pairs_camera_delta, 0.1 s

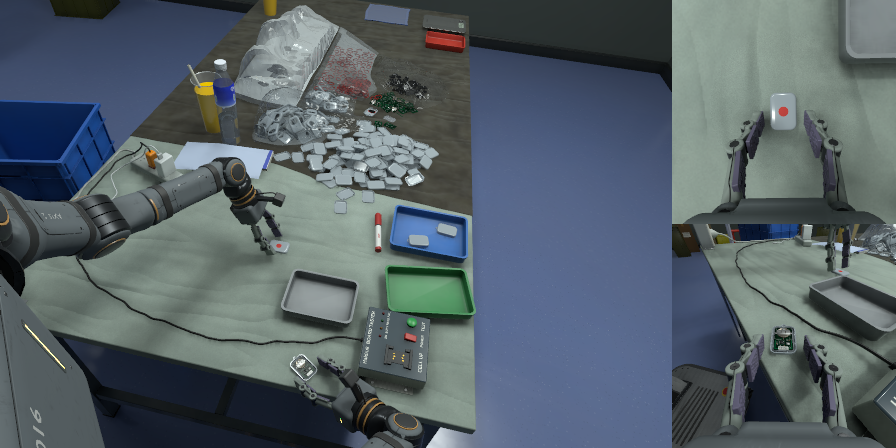R -46 307 869, -69 -24 68, 69 -50 52, 54. L -164 42 1101, 36 70 61, -20 70 -68, 54. Camera 865, 6 -68 -73

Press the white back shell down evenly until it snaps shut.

R: position x=-3 y=+2 z=+4 rotation rx=-0.2 ry=+0.1 rz=-0.1 | L: position x=-1 y=+4 z=+3 rotation rx=+0.4 ry=+0.0 rz=+0.0
